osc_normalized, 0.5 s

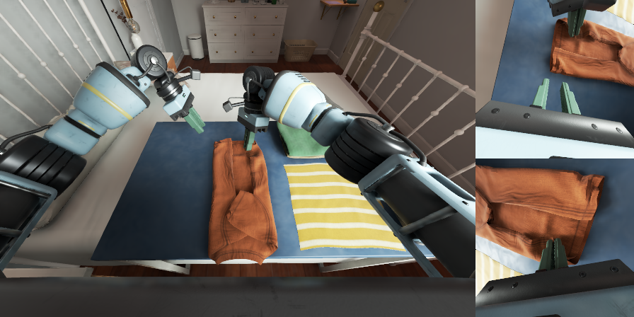R 591 -34 825, -34 12 -93, 85 47 -25, 3. L 625 126 884, -9 -47 -88, -99 0 10, 24. Base. Head 0 52. Camera 212 0 1231, 62 0 -78, 0 -100 0

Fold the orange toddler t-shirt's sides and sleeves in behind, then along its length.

[0.051, -0.029, 0.078, 0.053, 0.062, -0.286, 0.91, 0.000, 0.000, 0.000, 0.000, 0.000, 0.000, 0.57, 0.000, 0.000, 0.000, 0.000, 0.000]
